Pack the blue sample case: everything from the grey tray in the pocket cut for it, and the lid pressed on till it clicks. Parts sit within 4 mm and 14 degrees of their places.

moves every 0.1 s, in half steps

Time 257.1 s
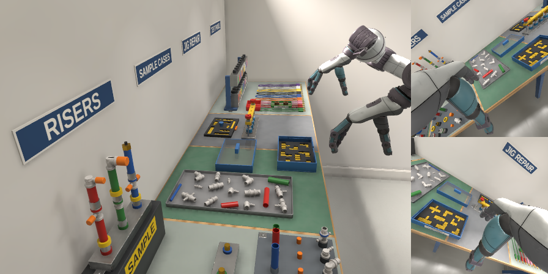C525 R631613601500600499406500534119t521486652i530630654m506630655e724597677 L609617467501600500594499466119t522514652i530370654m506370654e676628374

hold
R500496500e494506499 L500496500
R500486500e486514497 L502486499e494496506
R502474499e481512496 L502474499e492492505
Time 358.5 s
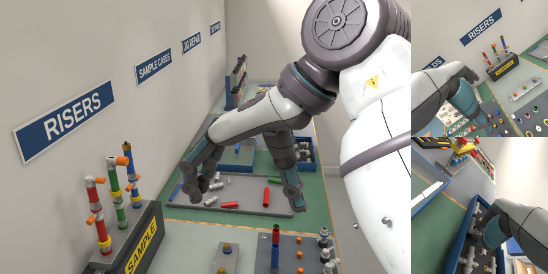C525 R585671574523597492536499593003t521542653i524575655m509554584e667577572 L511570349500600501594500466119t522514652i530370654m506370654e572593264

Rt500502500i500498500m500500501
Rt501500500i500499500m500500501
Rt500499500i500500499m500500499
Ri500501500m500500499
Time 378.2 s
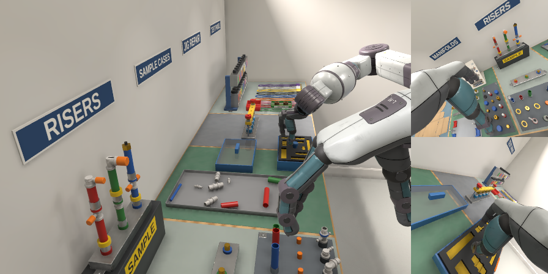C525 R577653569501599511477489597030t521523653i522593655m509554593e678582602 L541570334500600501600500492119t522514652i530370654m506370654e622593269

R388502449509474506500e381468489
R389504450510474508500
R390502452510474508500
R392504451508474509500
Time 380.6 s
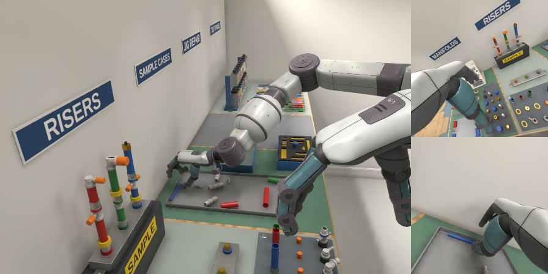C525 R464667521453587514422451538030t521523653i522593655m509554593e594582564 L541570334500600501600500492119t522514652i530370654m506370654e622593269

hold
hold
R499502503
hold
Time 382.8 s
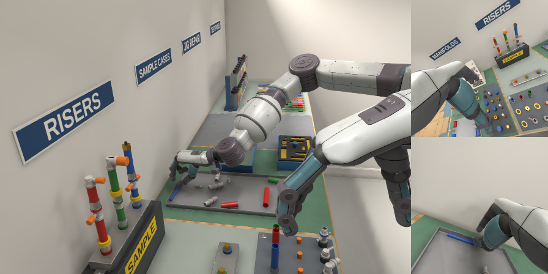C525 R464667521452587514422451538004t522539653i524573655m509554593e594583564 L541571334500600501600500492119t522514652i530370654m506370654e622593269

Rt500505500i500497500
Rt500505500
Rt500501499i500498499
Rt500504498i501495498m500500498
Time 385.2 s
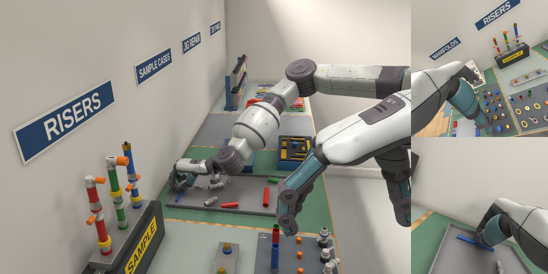C525 R463673516453587515422451539000t521548653i524570655m508554593e590586560 L541570334500600501600500492119t522514652i530370654m506370654e622593269

R506502498t500497500
R508500497i500499500
R508500497
R507500500t500497501
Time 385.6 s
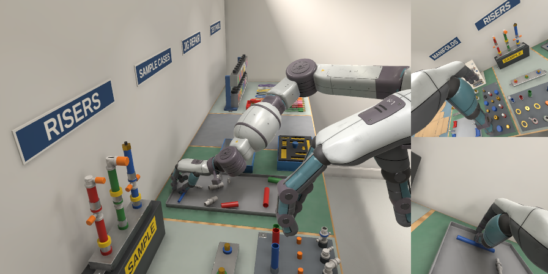C525 R464673515453587515422451539000t521547653i524570655m508554593e591587561 L541571334500600501600500492119t522514652i530370654m506370654e622593269

R507502500
R506502498
R504496500
R500484500e501486502
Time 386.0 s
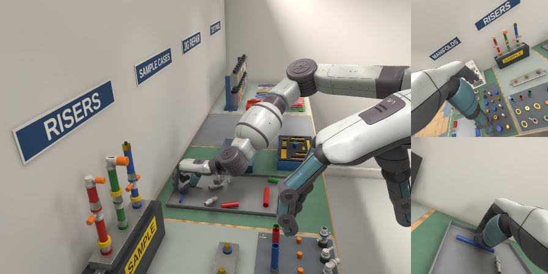C525 R465673515453587515422451539000t522547653i524570655m508554593e592586561 L541570334500600501600500492119t522514652i530370654m506370654e622593269

R502474503e507480507
R510468505t500501500e510478512
R526476514e523484525
R537490521e530490531
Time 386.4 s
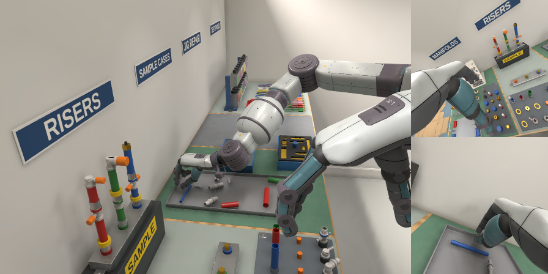C525 R467668516452587515422451539000t521545654i524570655m508554593e594583564 L541571334500600501600500492119t522514652i530370654m506370654e622593269

R535498520e527496528
Re514500515
hold
hold
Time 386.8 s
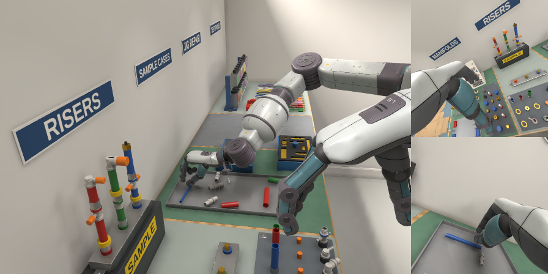C525 R473667519452587515422451539000t521546654i524570655m508554593e598582568 L541570334500600501600500492119t522514652i530370654m506370654e622593269

R499500498
hold
hold
R503500501
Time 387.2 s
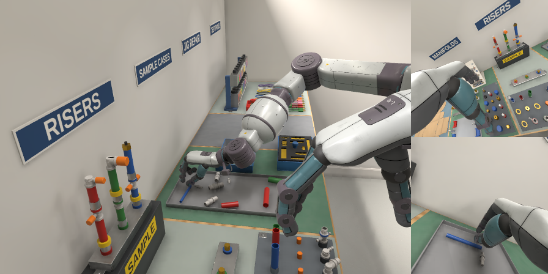C525 R473667519453587515422451539000t521546654i524570655m508554593e598582568 L541570334500600501600500492119t522514652i530370654m506370654e622593269

hold
hold
hold
R500474500t500497499i500504500
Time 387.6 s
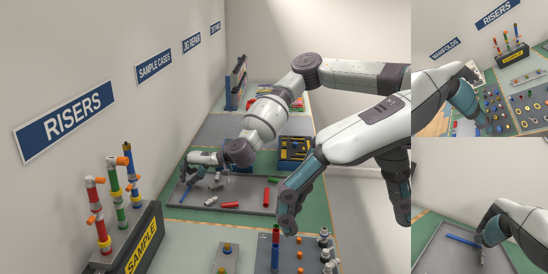C525 R473667519453587515422451539000t521546654i524570655m508554593e598582568 L541571334500600501600500492119t522514652i530370654m506370654e622593269

R502450503499500498500t500494500i499507500e512470511
R517434520496496491500t500491500i499510500e528450525
R537442538495492477500t500491500i499509500
R557460558493490471500
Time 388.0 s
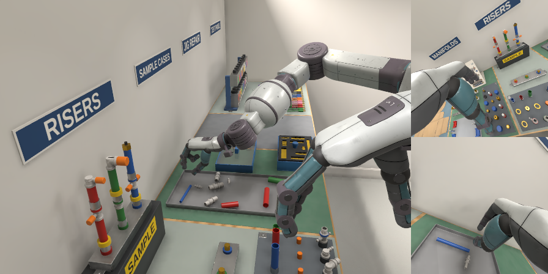C525 R478655524461591511416460537011t521536653i523580655m508554593e604574573 L541571334500600501600500492119t522514652i530370654m506370654e622594269

R573484572492490469500e579458556
R580506579493490467500e585480557
R578512576493488467500e585498554
R572530570494488468500e570506543
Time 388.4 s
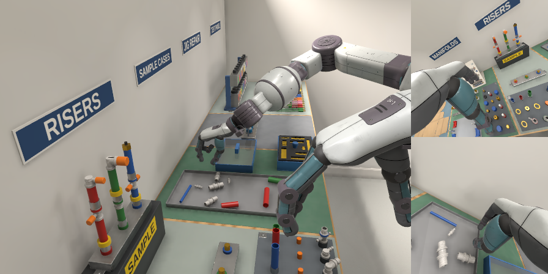C525 R496656539482598504407481531013t521534653i523582655m508554593e621569585 L541571334500600501600500492119t522514652i530370654m506370654e622593269

R560538559496490472500e549506528
R544546543498494478500e527516516
R527546528497496485500e516528511
R514530515e509522506
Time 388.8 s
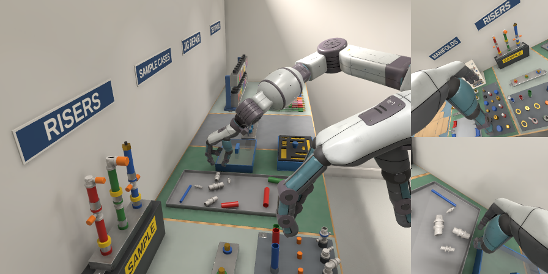C525 R504666547495600501404495527013t521534653i523582655m508554593e629573589 L541570334500600501600500492119t521514652i530370654m506370654e622594269

Re504508502
hold
hold
hold
R500502500
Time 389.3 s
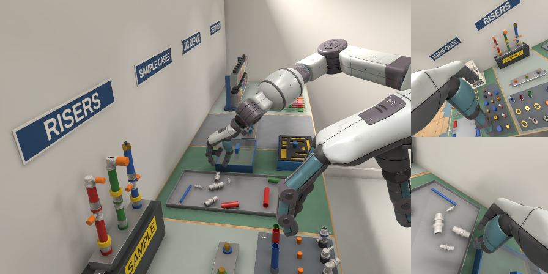C525 R505666547495600501404495527013t521534653i523582655m508554593e629574590 L541570334500600501600500492119t522514652i530370654m506370654e622593269

R499502498
R499502498
hold
hold
